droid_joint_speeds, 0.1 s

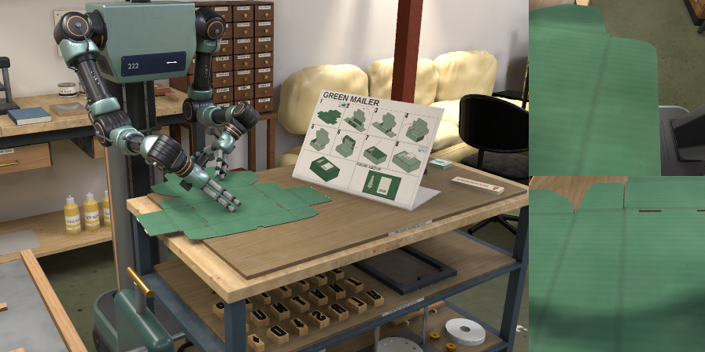R joints 24 -8 72 38 -92 9, 545 -11 23, 2 71 -70, 100 -5 -2, 126, tips 0 -102 126, 12 101 129, -12 102 128. L joints -17 -3 119 43 -103 6, 308 62 22, -5 -71 -71, -100 6 1, 126, tips 0 102 126, 12 -102 129, -12 -103 128. Torso joints 793. Base. Camera 1882 -805 636, -77 55 -33, 58 82 0

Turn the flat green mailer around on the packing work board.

[0.00, 0.00, 0.00, 0.00, 0.00, 0.00, 0.00, 0.000, 0.000, 0.000, 0.000, 0.000, 0.000, 0.000, 0.000, 0.000, 0.00, 0.00, 0.00, 0.00, 0.00, 0.00, 0.00, 0.000, 0.000, 0.000, 0.000, 0.000, 0.000, 0.000, 0.000, 0.000, 0.000, 0.000, 0.000, 0.00]
